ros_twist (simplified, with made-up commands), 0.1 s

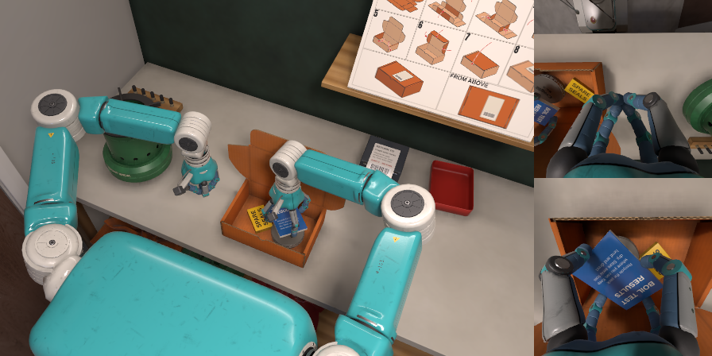R 439 -34 957, -2 -1 -100, 73 69 -2, 99, tips 0 -60 122, 39 0 123, 0 53 123, -45 0 123. L 392 173 1010, 1 0 -100, -68 73 0, 5, tips 0 9 122, 6 0 122, 0 -9 122, -6 0 122. Base. Camera -163 -227 1945, 56 23 -80, 39 -92 1

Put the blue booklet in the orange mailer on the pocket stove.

right_twist: {linear: {x: 0.011, y: 0.010, z: -0.127}, angular: {x: -0.02, y: -0.09, z: -0.04}}
right_gripper: {position: 0.084}
right_thumb: {thumb_x: 0.000, thumb_y: 0.000, thumb_z: 0.000}
right_index: {index_x: 0.000, index_y: 0.000, index_z: 0.000}
right_middle: {middle_x: 0.000, middle_y: 0.000, middle_z: 0.000}
right_ring: {ring_x: 0.000, ring_y: 0.000, ring_z: 0.000}
left_twist: {linear: {x: 0.000, y: 0.000, z: 0.000}, angular: {x: 0.00, y: 0.00, z: 0.00}}
left_gripper: {position: 0.000}
left_thumb: {thumb_x: 0.000, thumb_y: 0.000, thumb_z: 0.000}
left_index: {index_x: 0.000, index_y: 0.000, index_z: 0.000}
left_middle: {middle_x: 0.000, middle_y: 0.000, middle_z: 0.000}
left_ring: {ring_x: 0.000, ring_y: 0.000, ring_z: 0.000}
cmd_vel: {linear: {x: 0.000, y: 0.000}, angular: {z: 0.00}}
